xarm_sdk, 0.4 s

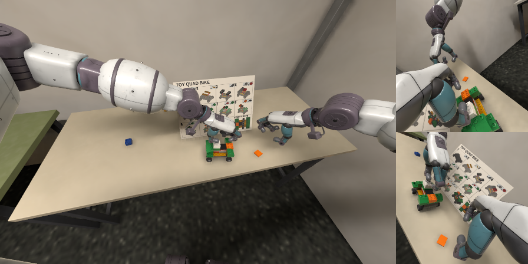R 618 -273 128, 1 0 -100, 74 67 0, 26, tips 24 26 133, 25 90 135, 9 54 93. L 579 -70 112, 3 -16 -99, -11 98 -16, 23, tips 24 -28 134, 25 -88 135, 8 -54 92. Base. Head 6 51. Camera 218 8 606, 63 7 -77, 11 -99 0
right.set_servo_cartesian([618.5, -272.7, 128.2, 179.7, 0.3, 132.4])
right.set_gripper_position(184)
right.move_thumb(23.9, 26.2, 133.4)
right.move_index(24.9, 90.2, 135.0)
right.move_middle(8.8, 54.3, 92.8)
left.set_servo_cartesian([578.6, -70.2, 112.3, -170.9, 0.6, -173.6])
left.set_gripper_position(164)
left.move_thumb(24.1, -27.8, 133.6)
left.move_index(25.2, -88.3, 134.8)
left.move_middle(8.1, -54.0, 92.2)
base.move(0.0, 0.0, 0.0)
head.move(6.3, 50.7)

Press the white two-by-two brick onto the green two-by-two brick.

right.set_servo_cartesian([618.3, -272.9, 128.4, 179.7, 0.3, 132.4])
right.set_gripper_position(186)
right.move_thumb(23.9, 26.0, 132.8)
right.move_index(24.9, 90.3, 134.9)
right.move_middle(8.5, 54.3, 92.2)
left.set_servo_cartesian([578.2, -72.6, 112.6, -169.7, 0.4, -173.4])
left.set_gripper_position(163)
left.move_thumb(24.2, -27.2, 133.6)
left.move_index(24.7, -87.8, 134.7)
left.move_middle(8.0, -54.0, 92.3)
